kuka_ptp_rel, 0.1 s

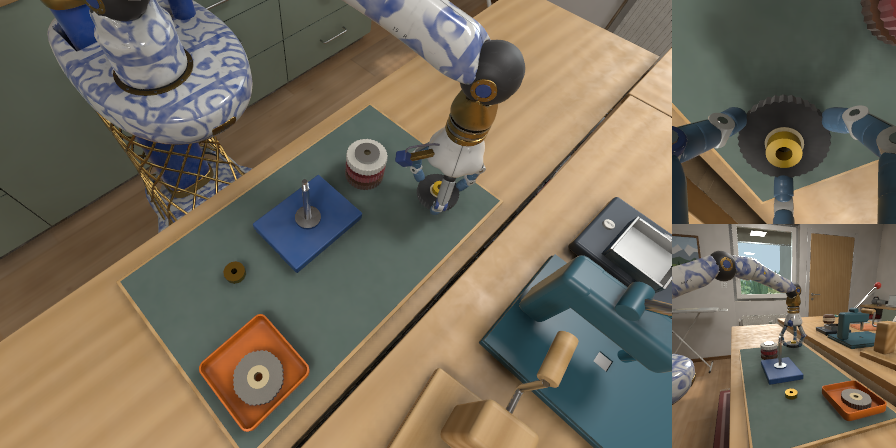R joints -21 61 -3 50 2 69 -102, 650 217 853, 1 0 -100, -52 86 -1, 68, tips 0 -41 146, 36 21 146, -38 21 146. Torso joints 490. Base. Camera 786 -190 1411, -33 35 -88, 69 72 2

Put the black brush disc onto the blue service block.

PTP_REL {A1 0.84, A2 -3.75, A3 0.06, A4 4.43, A5 -0.15, A6 -0.67, A7 -0.91}
GRIP(53.6)
